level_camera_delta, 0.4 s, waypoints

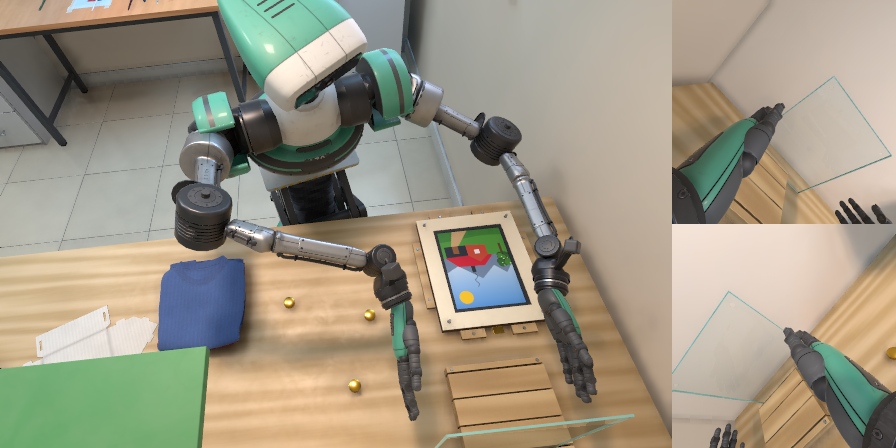R 153 743 203, 86 22 -45, -50 31 -81, 30, tips 55 104 74, 27 143 97, 5 154 102, -18 145 97, -40 123 85. L 308 763 223, -77 9 -63, -63 -9 77, 28, tips 56 -104 74, 27 -143 97, 4 -151 106, -18 -144 98, -40 -123 85. Base. Camera 922, -5 82 57, 100 6 0

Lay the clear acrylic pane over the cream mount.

R493496466485500498499t500500500m500500500r500500500l500501499 L495500466484499499500t501501501i500500500m500497496r500500500 B500500500
